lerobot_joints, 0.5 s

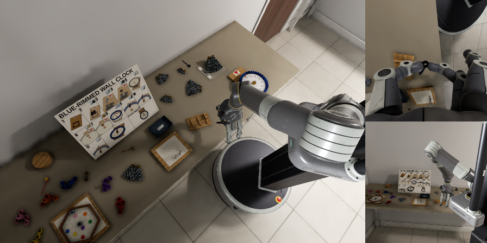R joints -52 53 -63 137 64 55 145, 420 -27 96, 1 1 -100, -64 77 0, 9, tips 0 -19 158, 30 97 175, 0 14 160, -30 98 175. Torso joints 833. Base. Camera 601 480 1049, 3 -43 -90, -97 -21 8
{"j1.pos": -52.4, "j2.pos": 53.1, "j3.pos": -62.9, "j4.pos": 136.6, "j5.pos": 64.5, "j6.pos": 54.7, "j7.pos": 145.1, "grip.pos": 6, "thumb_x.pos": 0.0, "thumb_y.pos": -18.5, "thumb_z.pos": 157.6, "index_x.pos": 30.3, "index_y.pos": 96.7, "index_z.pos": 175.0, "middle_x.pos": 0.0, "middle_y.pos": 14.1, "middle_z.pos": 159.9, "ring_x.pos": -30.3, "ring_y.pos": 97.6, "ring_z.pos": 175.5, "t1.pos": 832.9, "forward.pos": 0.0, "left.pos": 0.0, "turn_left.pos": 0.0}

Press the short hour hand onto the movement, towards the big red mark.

{"j1.pos": -33.7, "j2.pos": 54.0, "j3.pos": -67.5, "j4.pos": 138.9, "j5.pos": 62.9, "j6.pos": 58.2, "j7.pos": 141.9, "grip.pos": 0, "thumb_x.pos": 0.0, "thumb_y.pos": -15.2, "thumb_z.pos": 155.7, "index_x.pos": 30.3, "index_y.pos": 94.7, "index_z.pos": 175.9, "middle_x.pos": 0.0, "middle_y.pos": 9.2, "middle_z.pos": 157.7, "ring_x.pos": -30.3, "ring_y.pos": 97.4, "ring_z.pos": 175.6, "t1.pos": 832.8, "forward.pos": 0.0, "left.pos": 0.0, "turn_left.pos": 0.0}
